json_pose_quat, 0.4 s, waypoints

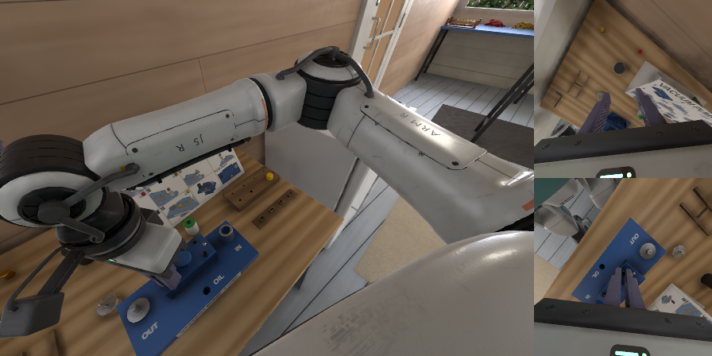R 319 78 935, 0 0 -100, 61 79 0, 8. L 540 282 1088, 0 0 -100, 91 -41 0, 54. Base. Camera 143 -34 1312, 63 -29 -72, -42 -91 0
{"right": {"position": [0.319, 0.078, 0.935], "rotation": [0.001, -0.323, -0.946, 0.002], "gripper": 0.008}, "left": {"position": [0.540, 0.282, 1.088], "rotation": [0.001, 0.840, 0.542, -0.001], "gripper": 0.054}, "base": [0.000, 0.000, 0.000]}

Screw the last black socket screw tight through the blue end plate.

{"right": {"position": [0.319, 0.080, 0.935], "rotation": [-0.002, -0.703, -0.711, -0.002], "gripper": 0.000}, "left": {"position": [0.540, 0.282, 1.087]}}
